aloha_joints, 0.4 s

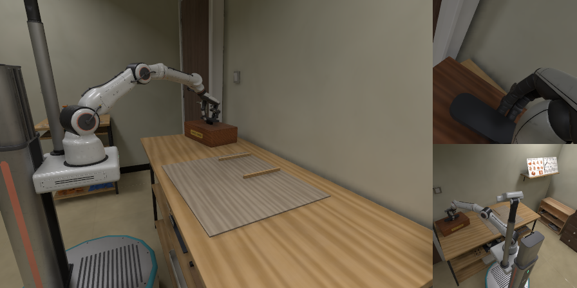R joints -29 51 50 -28 51 12, 811 396 157, 0 1 -100, 98 19 0, 44, tips 21 33 176, 34 98 178, 9 99 177, -15 61 79, -31 60 72. Torso joints 478. Base. Camera 206 -1053 440, 40 87 -29, 91 -41 1
[-0.506, 0.895, 0.867, -0.492, 0.893, 0.214, 0.32, 0.021, 0.033, 0.176, 0.034, 0.098, 0.178, 0.009, 0.099, 0.177, -0.015, 0.061, 0.079, -0.031, 0.060, 0.072, 0.478, 0.000, 0.000, 0.000]

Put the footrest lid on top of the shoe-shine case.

[-0.507, 0.895, 0.871, -0.495, 0.891, 0.218, 0.36, 0.021, 0.030, 0.176, 0.034, 0.102, 0.178, 0.009, 0.102, 0.178, -0.014, 0.061, 0.080, -0.031, 0.060, 0.072, 0.478, 0.000, 0.000, 0.000]
